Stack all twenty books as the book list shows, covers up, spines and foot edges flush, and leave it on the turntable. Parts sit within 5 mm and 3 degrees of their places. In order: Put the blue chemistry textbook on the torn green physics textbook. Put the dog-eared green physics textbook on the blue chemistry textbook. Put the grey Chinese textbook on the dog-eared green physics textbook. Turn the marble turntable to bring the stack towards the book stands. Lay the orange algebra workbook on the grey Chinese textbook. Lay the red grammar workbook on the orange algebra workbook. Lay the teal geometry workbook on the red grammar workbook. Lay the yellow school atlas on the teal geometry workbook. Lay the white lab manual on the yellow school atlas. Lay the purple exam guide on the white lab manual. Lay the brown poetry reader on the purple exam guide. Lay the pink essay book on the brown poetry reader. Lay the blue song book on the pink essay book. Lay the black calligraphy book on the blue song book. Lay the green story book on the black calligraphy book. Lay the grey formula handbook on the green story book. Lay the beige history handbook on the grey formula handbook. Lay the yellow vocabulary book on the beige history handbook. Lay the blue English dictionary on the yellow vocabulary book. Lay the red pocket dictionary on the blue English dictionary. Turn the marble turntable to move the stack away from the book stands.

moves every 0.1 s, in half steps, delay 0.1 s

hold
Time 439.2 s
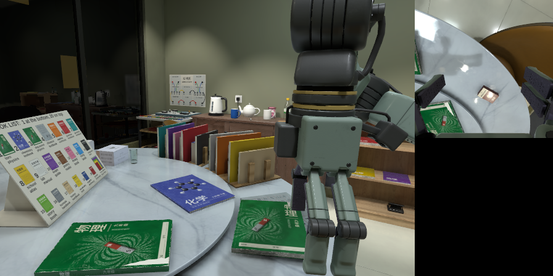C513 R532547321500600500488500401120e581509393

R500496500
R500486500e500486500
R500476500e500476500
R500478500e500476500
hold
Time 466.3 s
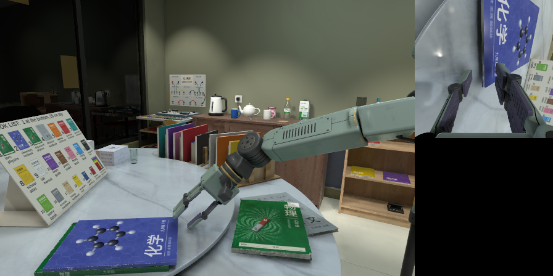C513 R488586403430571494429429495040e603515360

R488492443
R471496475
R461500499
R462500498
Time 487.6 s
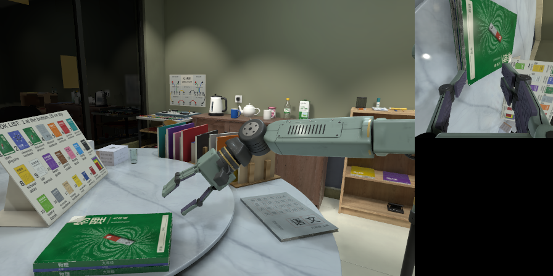C513 R483572404421561494439421495059e605523355

R500460572499500523500
R500476543
hold
hold
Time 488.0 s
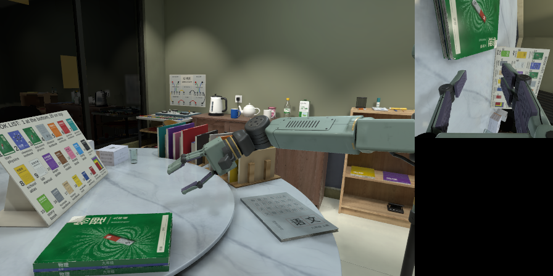C513 R483565416414550493450414496059e601524358

hold
hold
R500500500
R500502500
hold
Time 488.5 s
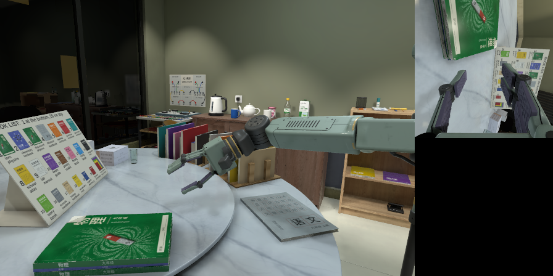C513 R483565416414551493450414496059e601524358

hold
hold
R511502503498512505479
R522504504497524511500
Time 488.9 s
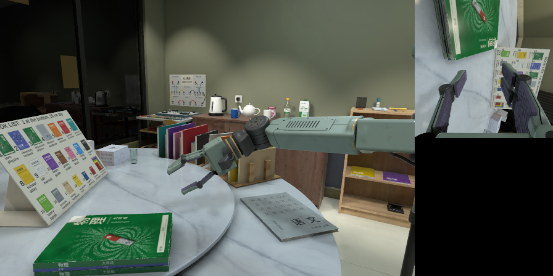C513 R483565416414550494450414496059e601524358

R532508505499532514500
R536508508500534516500e550528450
R540510510501536518500e555534450
R542510511501536518500e553538455
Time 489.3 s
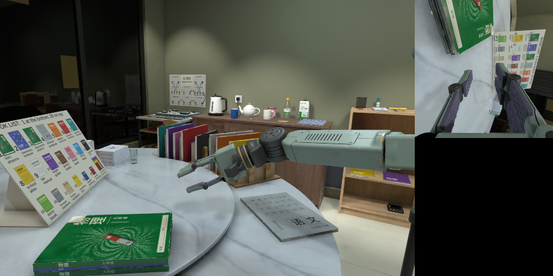C513 R490567418410541513460409508038e609529350

R542512511504536516500e552540461
R545512512503536514500e552532465
R548512513505538513500e553524467
R550514512503538510500
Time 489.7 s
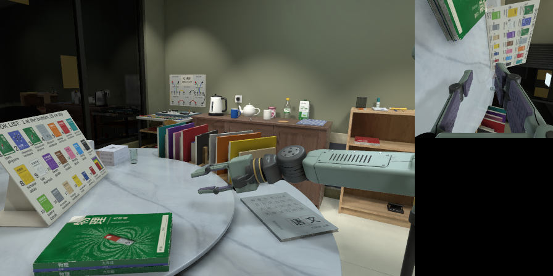C513 R499569420412531536473405515038e620536341

R551512514503538505500
R551518515501538502500
R551516515499538498500
R551516514496538493500
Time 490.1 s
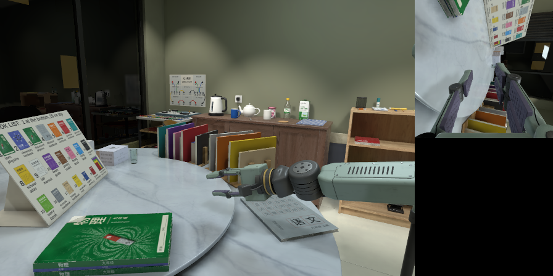C513 R510572423423527559481404519038e628535337

R549514515492538489500
R548516517488536486500
R545516517483534486500
R544514515481532485500
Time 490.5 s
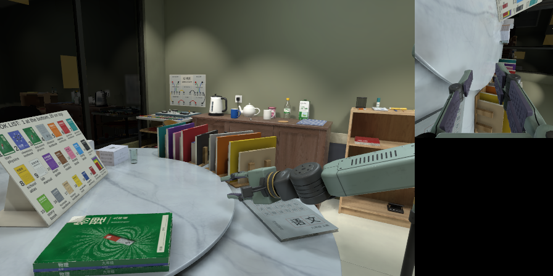C513 R520576426443536574481407530038e628519340

R542512514479530486500
R543514516478530485500e477432546
R541516517476528486500e478446544
R537514514475526488500e481456540
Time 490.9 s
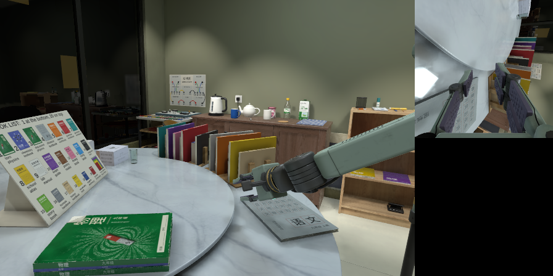C513 R529578429464551578480414547038e623503348

R530512513479522491500e485470531
R524512510482516492500e486484521
R514510504490510494500e491494509
hold
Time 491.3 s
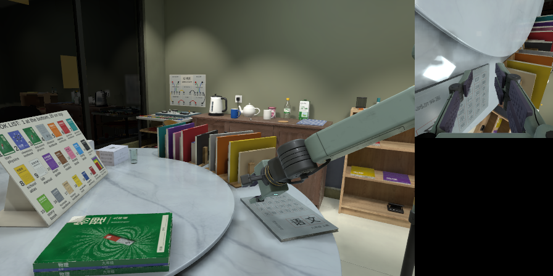C513 R535581432478564574482423561038e620497354

hold
hold
R508522485500498500500e507522480
R514544472e514546463
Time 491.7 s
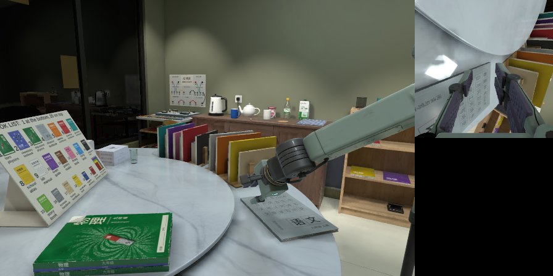C513 R535582432479564574483423562038e620496355

R513554473500498500500e512556459
R508548485e504552470
R502538495e500544479
R501532497e498532488
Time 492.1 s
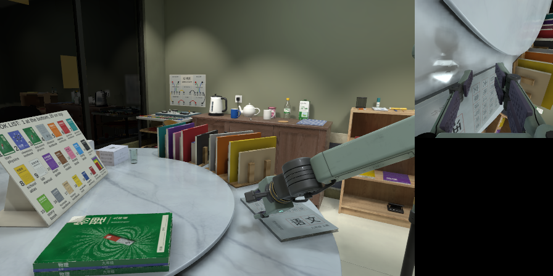C513 R538592427478564573482423562038e622506348

R505518502e501514493
R514508504
R522502504500496500500
R528500501500492500500
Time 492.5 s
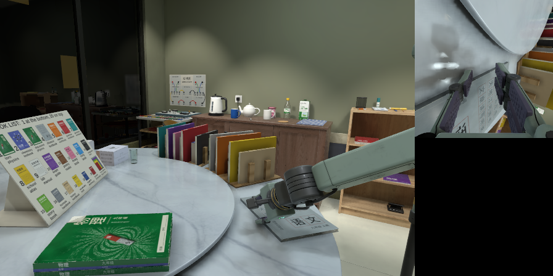C513 R539595427478564573482423562038e622511346

R530500502500492500500
R529498503500492500500
R522500502500494500500
R514498501500496500500
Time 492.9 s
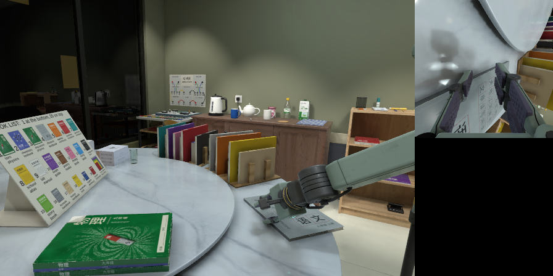C513 R545595428473564572478423561038e627508344

R504488498
R495474496
R491456496e513482502
R501446497500500500493e526488493
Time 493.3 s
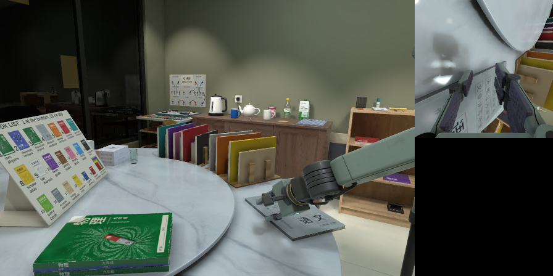C513 R546592427472564571478423560038e629506344

R537464489503500501500e556512470
R573490475508500502500e585528454
R596508467514500504500e606546448
R602512466516500505500
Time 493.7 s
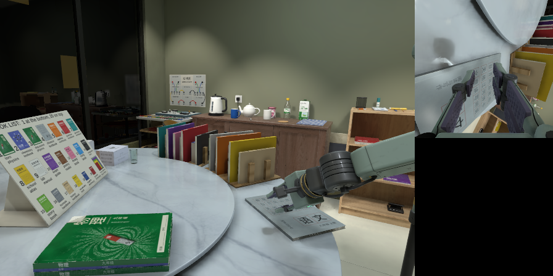C513 R555586424471562573478421558031e639506339

R602512466519500506500
R604512465522502506500
R604512465525502509500
R602510466525502509500
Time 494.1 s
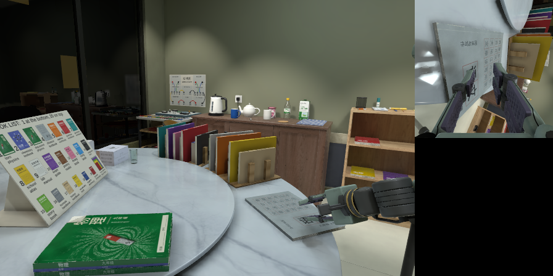C513 R576588417468550581482413547031e666519331

R600510467528502510500
R597510468528502510500
R583512473525502509500
R562510480519502506500
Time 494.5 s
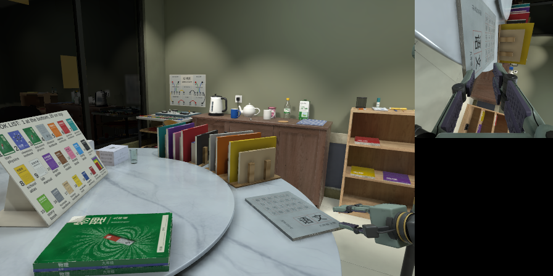C513 R596590410465531588489405529031e696536333

R536506487511502503500
hold
R502502499
hold
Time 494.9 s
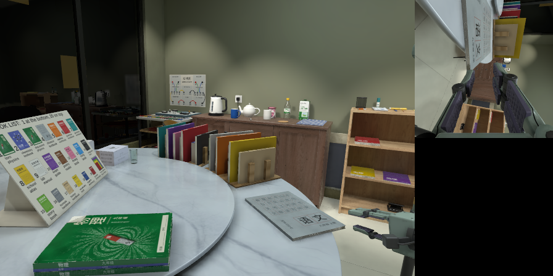C513 R603591408465524590492403523031e707542338

hold
hold
R496522509511500503500
R492542518521502505500
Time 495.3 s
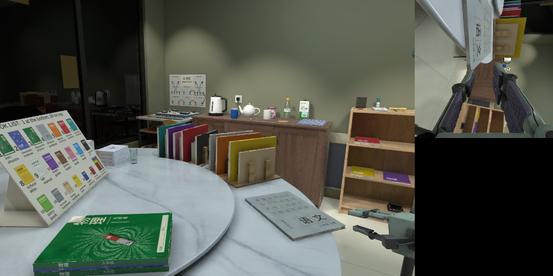C513 R603591408465524591492403523031e706542338

R487550527523502506500
R487542530517502507500
R486526537509500504500
R483512545
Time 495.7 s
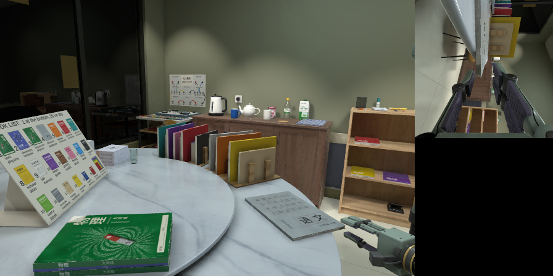C513 R600600413466509593497400508031e703559338

R484504543
R488500536500500500469
R493492520
R498484508503500501500
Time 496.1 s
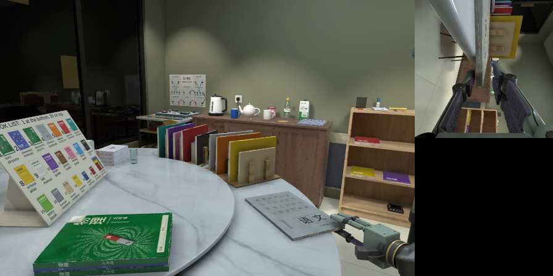C513 R597601422466508594497400508028e699564337

hold
R500494500
hold
hold
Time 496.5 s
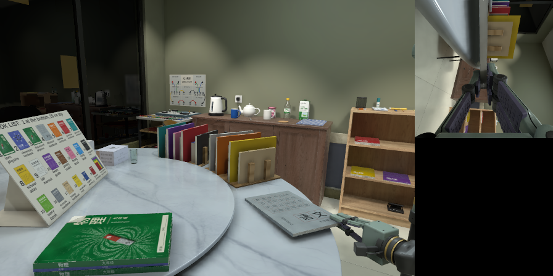C513 R597599422466507594497400507009e698564337

R499470498503500501500
R493442499504496503500
R459434508503486501500
R423446517504472503500
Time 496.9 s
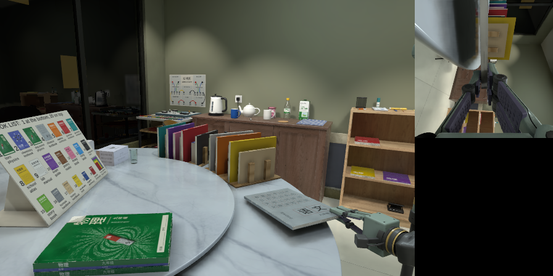C513 R596592422464507593496400507009e699561337

R395460520503464501500
R385470519501460502500
R383476520501458502500
R384476517502460504500
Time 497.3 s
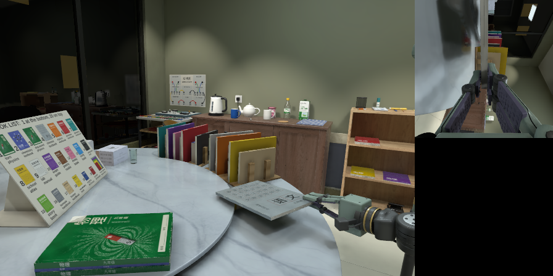C513 R574584426441509580493400506009e690561334

R385476514501462502500
R384478513501462502500
R383476506499460503500
R383476502499462503500
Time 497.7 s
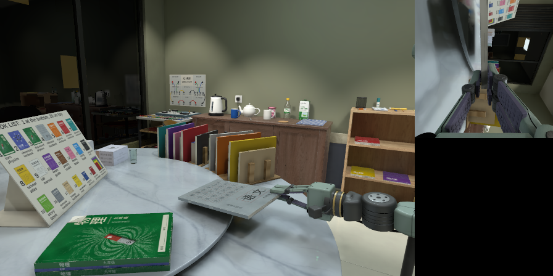C513 R550580429421510561491401504009e669563331

R384478495499462503500
R383480490499462503500
R383482486499462503500
R381482482499462503500
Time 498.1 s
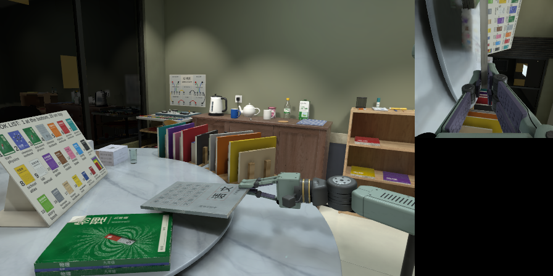C513 R526576427407512536488401502009e644563334

R386484478498464501500
R386484473498464501500
R389484471496466502500
R392486472497466504500
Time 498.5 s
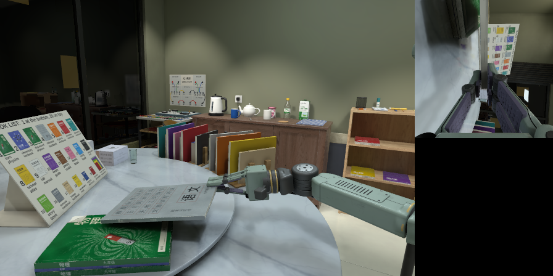C513 R503573423402514511486401499009e622564344

R412490475497472504500e434500551
R433496481497480504500
R461496487496488502500
hold
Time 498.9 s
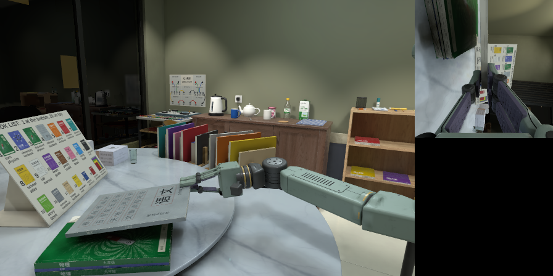C513 R486571418401514493486401498009e608563354

hold
R499500498497500504500
R499500498498500505500
hold
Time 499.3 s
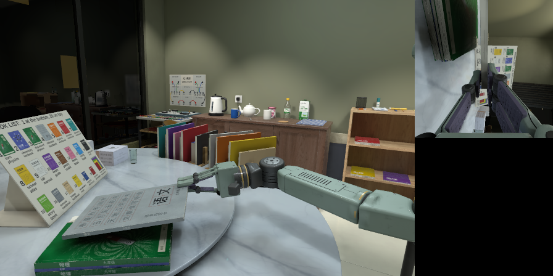C513 R485571418401513492487401498009e607564355

R500498500497500504500
hold
hold
R500498500497500504500
R500496500
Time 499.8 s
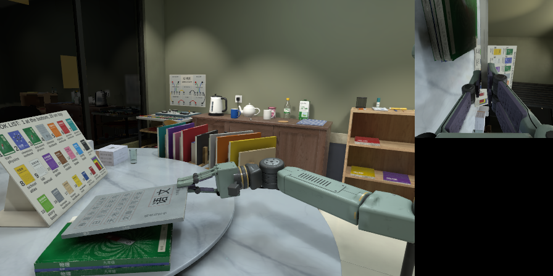C513 R485571418401513492487401498009e607564356

hold
hold
R491502482496494502500
R479506466496490502500
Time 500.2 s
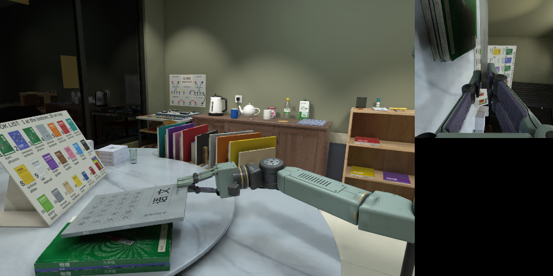C513 R485571418401513492487401499009e607564356

R477516462496490502500
R484522475496492502500
R492526486
R497526495500498500513
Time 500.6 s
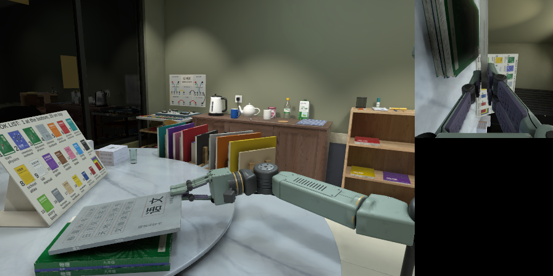C513 R481575411402513485487401499009e606565357

R504532500501504497500
R507538501502508495500e510502490
R509544500502510492500e514504488
R509540500502508492500e513506491
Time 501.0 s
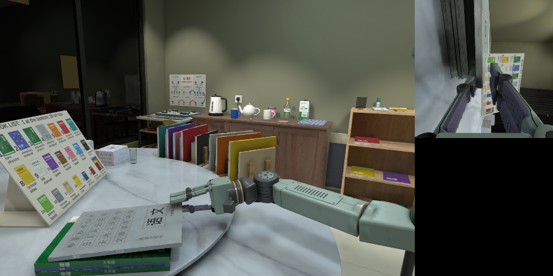C513 R482582411402516489484401499022e607567356

R506526503e509506495
R508510502
R536502503
R562498496
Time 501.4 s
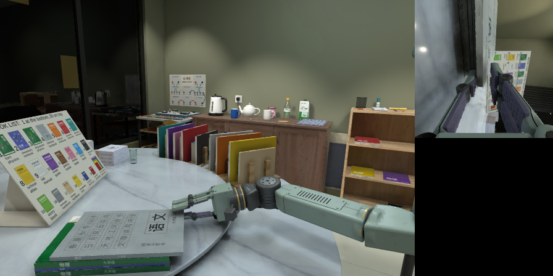C513 R484587412402519491481402498022e609568355

R552492465500502500500
R524486426e552482454
R508484400e553468451
R504484407
